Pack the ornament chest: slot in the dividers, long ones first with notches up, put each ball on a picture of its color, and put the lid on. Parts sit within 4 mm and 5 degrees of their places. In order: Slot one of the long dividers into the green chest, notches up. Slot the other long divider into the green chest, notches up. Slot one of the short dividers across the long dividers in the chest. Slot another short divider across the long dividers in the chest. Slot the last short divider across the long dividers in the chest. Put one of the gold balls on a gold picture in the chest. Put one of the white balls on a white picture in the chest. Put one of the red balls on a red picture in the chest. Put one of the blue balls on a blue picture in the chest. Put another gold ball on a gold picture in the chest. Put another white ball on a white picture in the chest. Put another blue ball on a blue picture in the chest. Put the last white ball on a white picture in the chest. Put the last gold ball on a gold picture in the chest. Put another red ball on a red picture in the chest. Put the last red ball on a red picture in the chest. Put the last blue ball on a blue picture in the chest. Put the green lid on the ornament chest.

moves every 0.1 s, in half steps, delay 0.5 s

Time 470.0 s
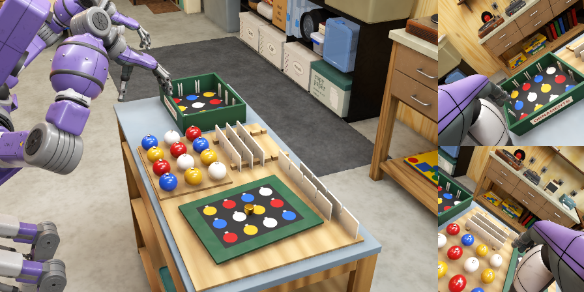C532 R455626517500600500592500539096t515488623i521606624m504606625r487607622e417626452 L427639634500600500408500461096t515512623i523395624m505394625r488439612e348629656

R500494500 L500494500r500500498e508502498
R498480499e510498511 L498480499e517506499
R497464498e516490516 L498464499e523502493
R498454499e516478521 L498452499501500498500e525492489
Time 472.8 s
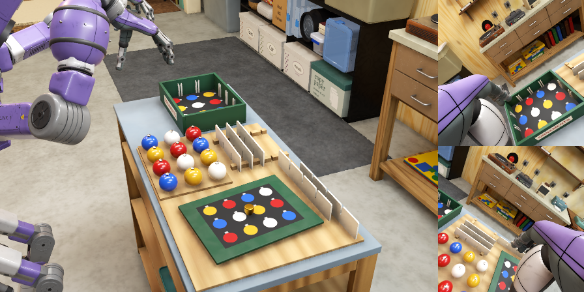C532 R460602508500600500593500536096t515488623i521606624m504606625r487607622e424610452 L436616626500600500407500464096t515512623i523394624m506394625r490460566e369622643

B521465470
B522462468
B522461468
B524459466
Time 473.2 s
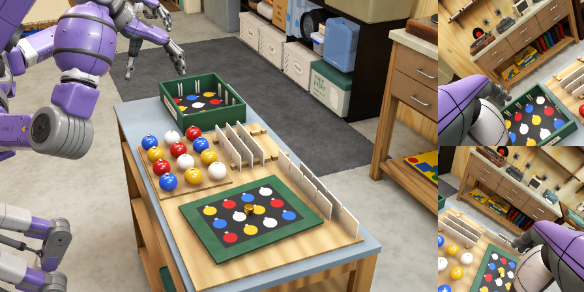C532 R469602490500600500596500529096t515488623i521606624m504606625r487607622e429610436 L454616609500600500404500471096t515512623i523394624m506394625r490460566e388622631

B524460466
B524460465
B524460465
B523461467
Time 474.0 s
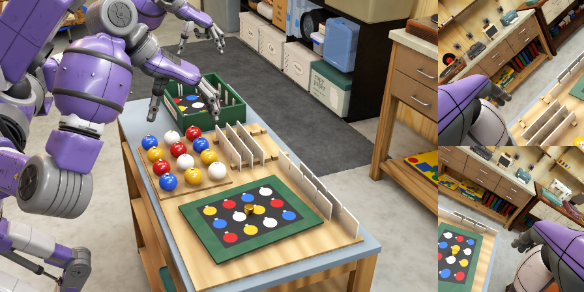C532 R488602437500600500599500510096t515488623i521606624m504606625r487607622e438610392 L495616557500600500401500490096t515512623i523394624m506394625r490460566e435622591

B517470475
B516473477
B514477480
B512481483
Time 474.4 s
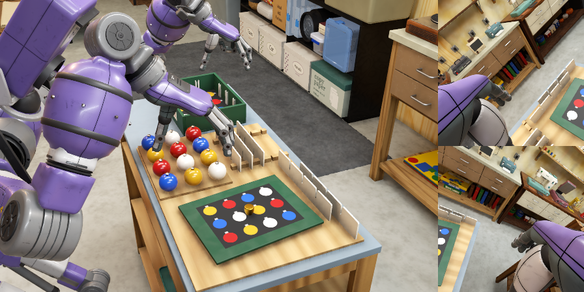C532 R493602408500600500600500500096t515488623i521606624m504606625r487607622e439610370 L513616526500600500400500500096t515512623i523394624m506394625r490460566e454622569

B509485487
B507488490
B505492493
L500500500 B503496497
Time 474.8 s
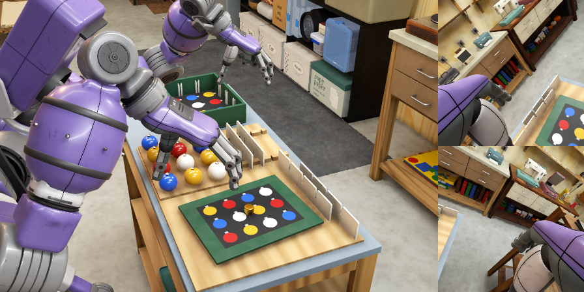C532 R495602390500600500600500494096t515488623i521606624m504606625r487607622e438610354 L521616508500600500400500506096t515512623i523394624m506394625r490460566e467622551

hold
hold
hold
hold
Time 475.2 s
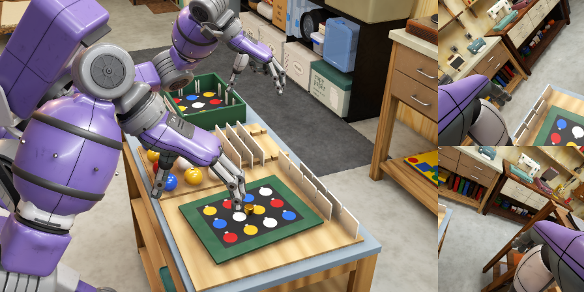C532 R495602381500600500600500491096t515488623i521606624m504606625r487607622e437610347 L525616497500600500400500509096t515512623i523394624m506394625r490460566e472622543

hold
hold
L510510515t500499500i500503501m500501500e490502517
L520518528t500494501i500510501m500507500e482500531
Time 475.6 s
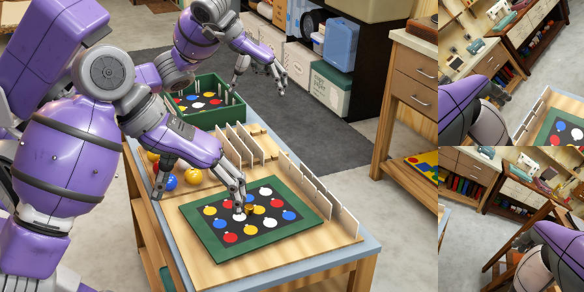C532 R495602381500600500600500491096t515488623i521606624m504606625r487607622e438610347 L525616497500600500400500509096t515512623i523394624m506394625r490460566e473622543

L526526539t500488501i500514501m500512500e479498536
L526526539t500486501i501512500m500512500e482498531
L522520534t500488500i501511500m500512500e483504525
L517514526t500489500i500511500m500512500
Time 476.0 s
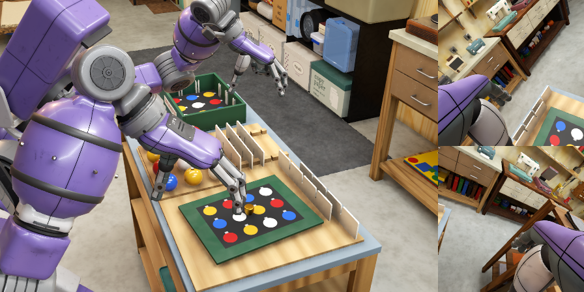C532 R495602381500600500600500491096t515488623i521606624m504606625r487607622e438610347 L526617498500600500400500509096t515512623i523395624m506394625r490460566e472622543

L509506512t500487500i500511500m500512500
L504508505t500487500i500511500m500512500
Lt500489500i500512500m500512500
Lt500491500i500513500m500512500
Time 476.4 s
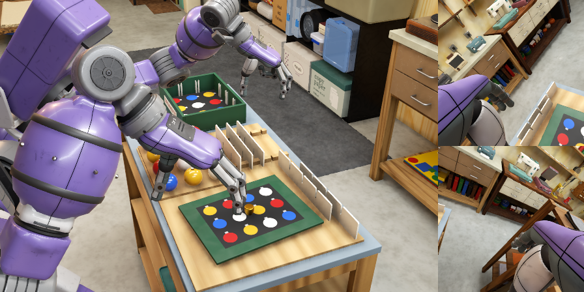C532 R495602381500600500600500491096t515488623i521606624m504606625r487607622e438610347 L532622507500600500400500509068t515495624i524414626m506410625r490460566e468622550

Lt500491500i500513500m500512500 B500500499
Lt500490500i500506500m500512500 B502498491
Lt500489500i500505500m500505500 B506493474
Lt500496500m500504500 B510488456
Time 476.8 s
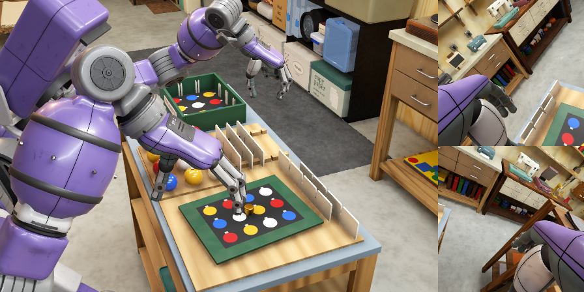C532 R495602381500600500600500491096t515488623i521606624m504606625r487607622e437610346 L533623508500600500400500509042t515482624i524427626m506424625r490460566e468623551

Lt500496500 B512485446
Lt500494498i499504498m500505498 B512484443
Lt500498500i500501500m500501500 B510486452
B507491469
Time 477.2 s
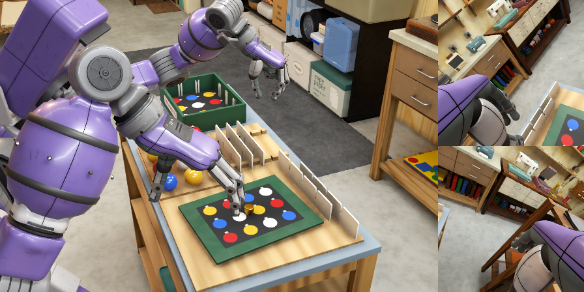C532 R492602375500600500599500487096t515488623i521606624m504606625r487607622e434610343 L536623499500600500401500514016t515469625i524439626m506438626r490460566e471623547

hold
hold
hold
hold
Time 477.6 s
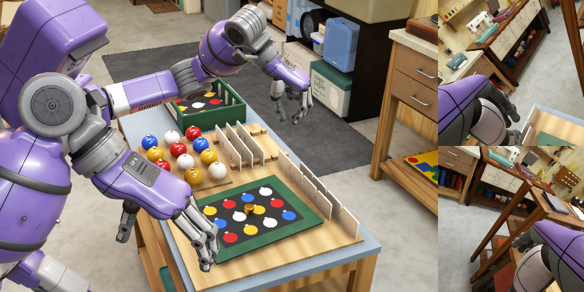C532 R484603353500600500596500473096t515488623i521606624m504606625r487607622e420610329 L544623470500600500404500527008t515465624i523442625m506441625r490460566e488623524

hold
hold
hold
hold
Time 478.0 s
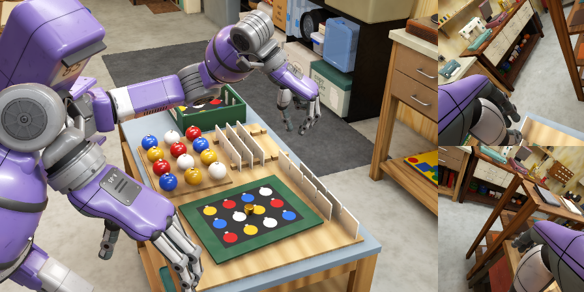C532 R482602350500600500596500471096t515488623i521606624m504606625r487607622e418610328 L544623466500600500404500529011t515466625i524441626m506440626r490460566e490623521

L503502499
L513512501500496504500
L527530505498490511500e505498491
L544548508495484516500e502504492
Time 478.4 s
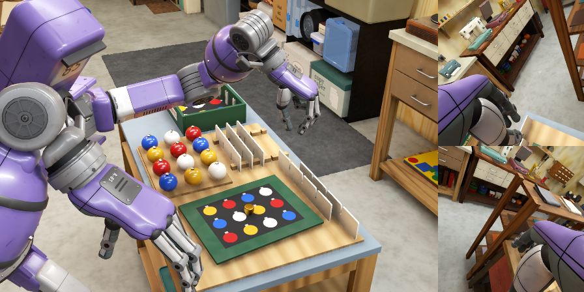C532 R482602350500600500596500471096t515488623i521606624m504606625r487607622e418610328 L544623466500600500404500529011t515466625i524441626m506440626r490460566e490623521

L558564516496478519500e506502485
L569580525497470521500e506502482
L570596539499466521500e508504482
L567596551500462516500e506508485
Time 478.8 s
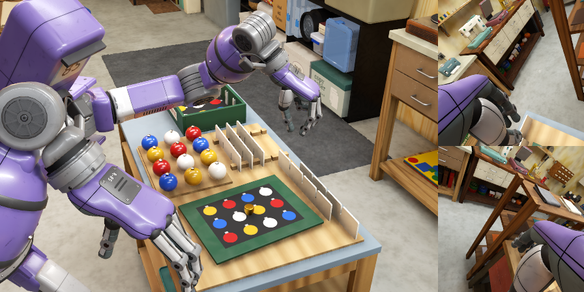C532 R482603350500600500596500471096t515488623i521606624m504606625r487607622e418610328 L548627466495600499403495525011t515466625i524441626m506440626r490460566e490623520

L563598566502460515500e506508482
L557590573505460512500e507506481
L546578576505462508500e506506485
L534564572507468504500e504504489
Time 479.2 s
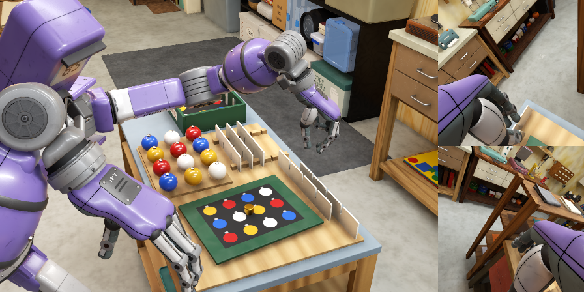C532 R482602350500600500596500471096t515488623i521606624m504606625r487607622e418609328 L560642471482598495402482507011t515466625i524441626m506440626r490460566e491623517

L523548560506474501500e503502495
L514528539504484500500
L505512519503492499500
L501504505
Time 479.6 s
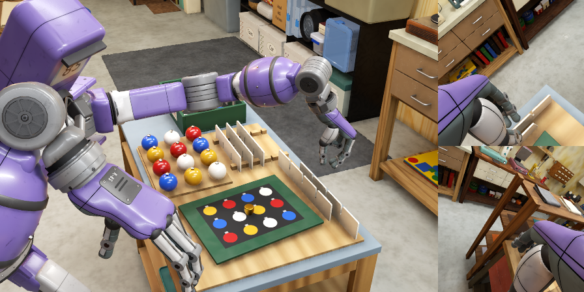C532 R482602350500600500596500471096t515488623i521606624m504606625r487607622e418610328 L571660485474596490406473480011t515466625i524441626m506440626r490460566e493625513

hold
hold
L500518500
L500538500
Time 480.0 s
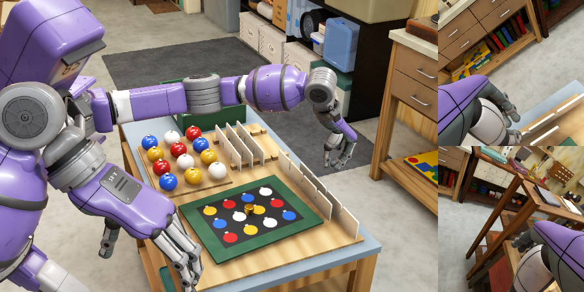C532 R482602350500600500596500471096t515488623i521606624m504606625r487607622e418609328 L574667494474596490410472467011t515466625i524441626m506440626r490460566e493625512

L500550500
L501548498
L500544500
L500532500
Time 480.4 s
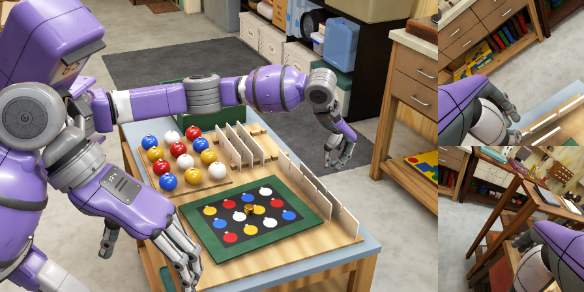C532 R482602350500600500596500471096t515488623i521606624m504606625r487607622e418609328 L574668494474596490410473466011t515466625i524441626m506440626r490460566e493626512

L500518500
hold
hold
hold
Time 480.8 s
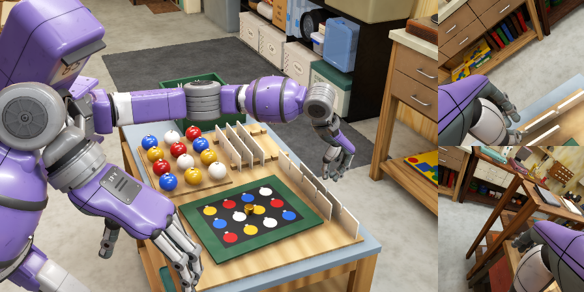C532 R482602350500600500596500471096t515488623i521606624m504606625r487607622e418609328 L574678494474596490410473466011t515466625i524441626m506440626r490460566e493631513

L499516502
L499530502501502503500
L499540502
L500538500
L499534502
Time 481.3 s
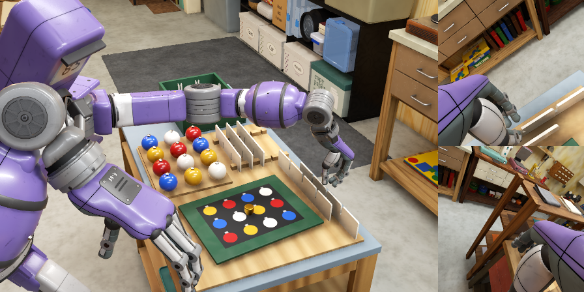C532 R482602350500600500596500471096t515488623i521606624m504606625r487607622e418609328 L574681494474596490410473466011t515466625i524441626m506440626r490460566e493632513

L500524500
L500514500
hold
hold
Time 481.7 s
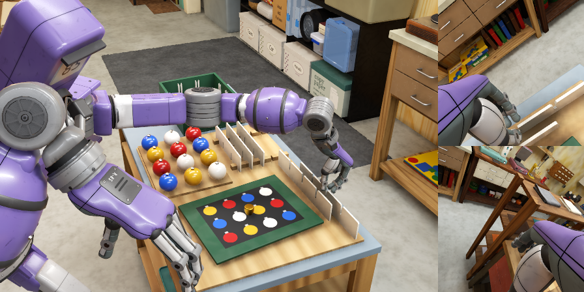C532 R482602350500600500596500471096t515488623i521606624m504606625r487607622e418609328 L574688494473596491410471467011t515466625i524441626m506440626r490460566e493635512

hold
Lt500495500i500507500m500505500
hold
Lt500494500i500508499m500506500
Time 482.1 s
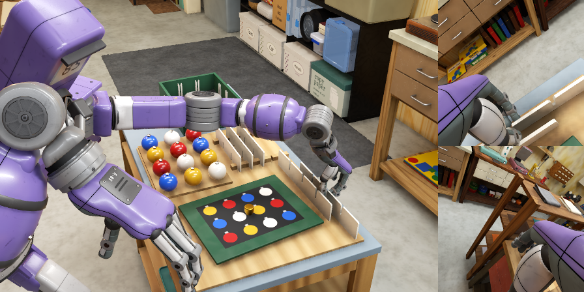C532 R482602350500600500596500471096t515488623i521606624m504606625r487607622e418609328 L574691494473596491410472467011t515466625i524441626m506440626r490460566e492637512

Lt500498500i499503499m500506500
Lt500495498i499504499m500501499
Lt501490496i498505498m500502497r500499498
Lt501486494i498507497m500503496r500500497
Lt502488496m500505497r500500497
L502488501r500500497
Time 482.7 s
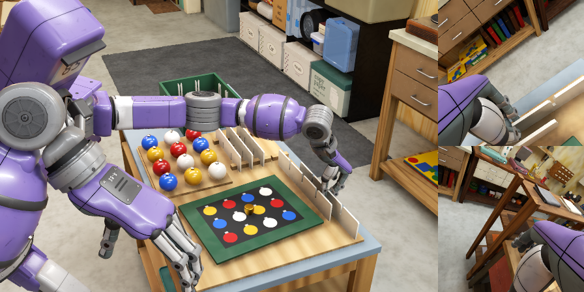C532 R482602350500600500596500471096t515488623i521606624m504606625r487607622e418609328 L574691494473596491410472467002t515463625i524447626m506446626r490460566e492637512

L503470502r500500497
L508448502r500500497
L510432503
L510428503r500499497
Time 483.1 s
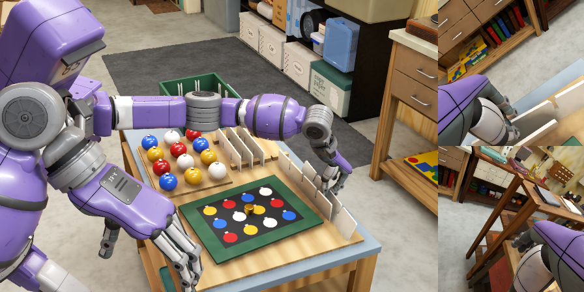C532 R482602350500600500596500471096t515488623i521606624m504606625r487607622e418609328 L574691494473596491410472467000t515461624i524447626m506446624r490460564e492637512

L510432503
L508444502
L506460501r500499498
L504476500
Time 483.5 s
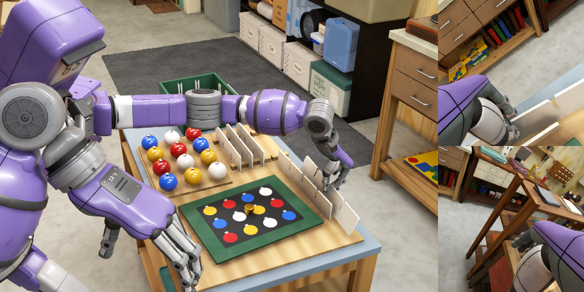C532 R482602350500600500596500471096t515488623i521606624m504606625r487607622e418609328 L575684495473596491410472467000t515461624i524447626m506446625r490460560e493632510

L502490501
hold
hold
L500500500
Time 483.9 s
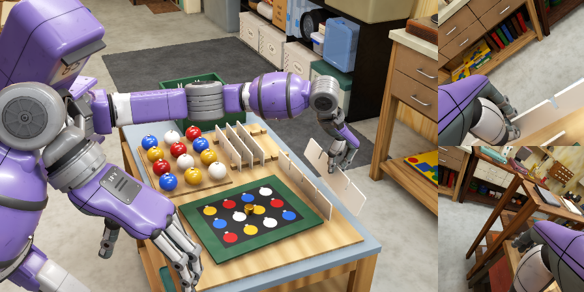C532 R482602350500600500596500471096t515488623i521606624m504606625r487607622e418609328 L577671495473596491410472467000t515461624i524447626m506446625r490459557e495625505

B499502500
B496506500
B491512500
B486518500
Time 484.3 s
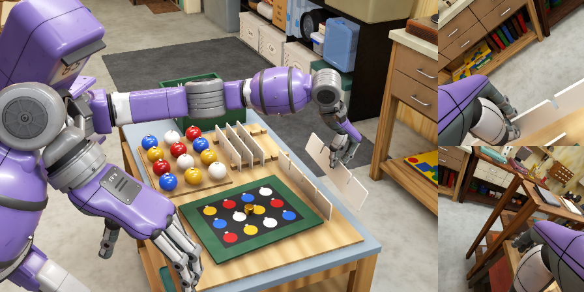C532 R482602350500600500596500471096t515488623i521606624m504606625r487607622e418609328 L578668496473596491410472467000t515461624i524447626m506446625r490458556e495624504

B481525500
B478529500
B476532500
B475535501
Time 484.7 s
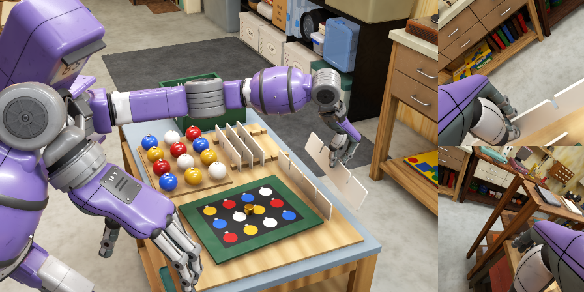C532 R481603352500600500596500471096t515488623i521606624m504606625r487607622e417609330 L577669498473596491410472467000t515461624i524447626m506446625r490458556e494624507

B474536501
B474535500
B474534500
B477532500
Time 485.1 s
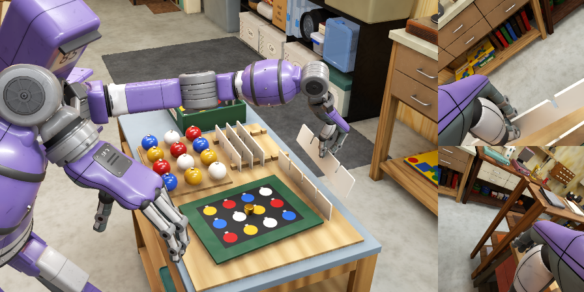C532 R475602368500600500596500471096t515488623i521606624m504606625r487607622e412609344 L571668514473596491410472467000t515461624i524447626m506446625r490458556e489624521

B480528500
B483523500
B487517500
B492511500
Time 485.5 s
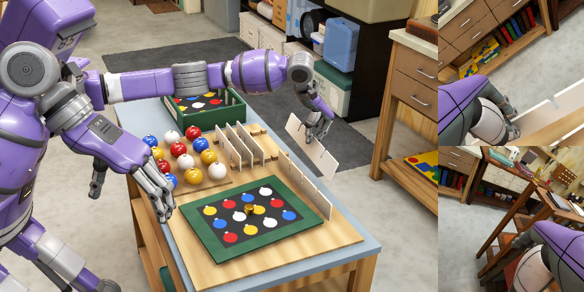C532 R470602384500600500596500471096t515488623i521606624m504606625r487607622e406609362 L565668530473596491410472467000t515461624i524447626m506446625r490458556e483624539

hold
hold
hold
hold
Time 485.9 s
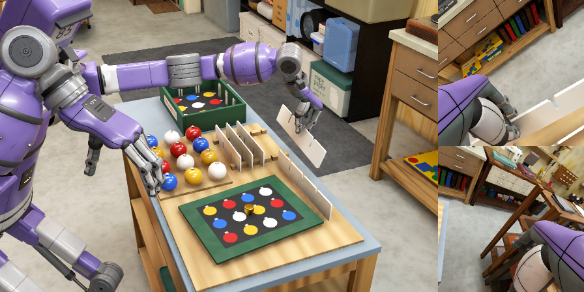C532 R466602396500600500596500471096t515488623i521606624m504606625r487607622e401609373 L561668542473596491410472467000t515461624i524447626m506446625r490458556e478624551

hold
hold
hold
hold
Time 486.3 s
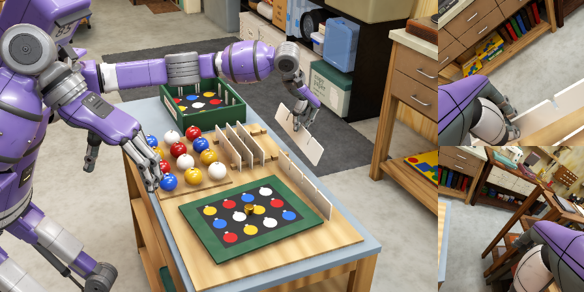C532 R465603397500600500596500471096t515488623i521606624m504606625r487607622e401609375 L561669542473596491410472467000t515461624i524447626m506446625r490458556e478624552

hold
L486500520
L471500541501500498500
L456500567500500496500
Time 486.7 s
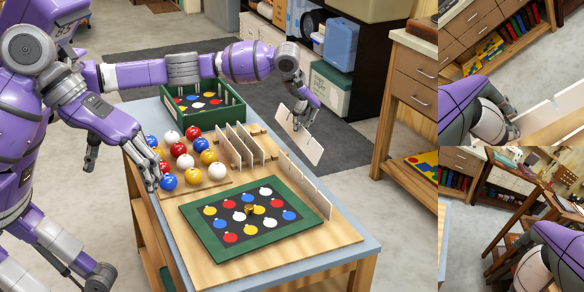C532 R465602397500600500596500471096t515488623i521606624m504606625r487607622e401609375 L561668543473596491410472467000t515461624i524447626m506446625r490458556e478624552

L443500580500500496500
L436500588502498497500
L434500591502498497500
L436498592501500494500
L435498594501500494500
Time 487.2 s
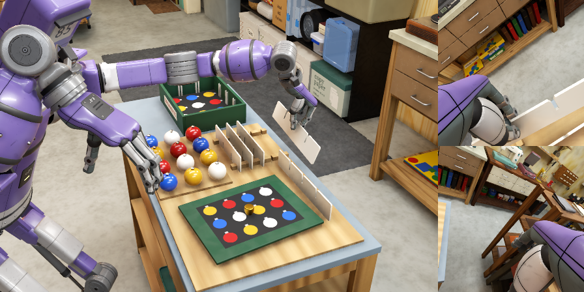C532 R465602397500600500596500471096t515488623i521606624m504606625r487607622e401609375 L556668551475596492409474467000t515461624i524447626m506446625r490458556e474628567

L436500592500500496500
L438500589502500497500
L437500590502500497500
L437498590500500496500
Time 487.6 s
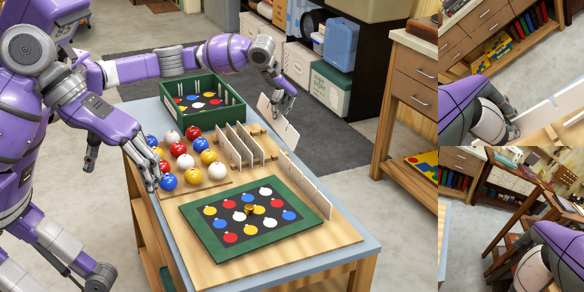C532 R465602397500600500596500471096t515488623i521606624m504606625r487607622e401609375 L544668567478597493409477466000t515461624i524447626m506446625r490458556e460631589

L436498592501500494500
L437500590503500495500
L437500590502498497500
L437500590502498497500t503488496m499505498r500499500e420478525
